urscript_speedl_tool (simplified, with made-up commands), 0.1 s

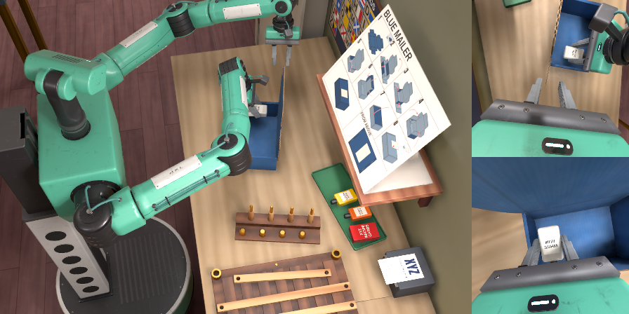R 61 1414 1183, 42 91 -3, -8 0 -100, 43. L 141 1276 1279, -1 95 -30, -100 1 7, 35. Base. Camera 2373, -1 82 57, 100 1 0

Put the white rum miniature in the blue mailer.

right: speedl(in_tool([-0.074, 0.000, 0.157, 0.00, 0.00, 0.00]), a=5)
right: rq_move(161)
left: speedl(in_tool([0.000, 0.000, 0.000, 0.00, 0.00, 0.00]), a=5)
left: rq_move(175)
set_base([0.000, 0.000, 0.00])
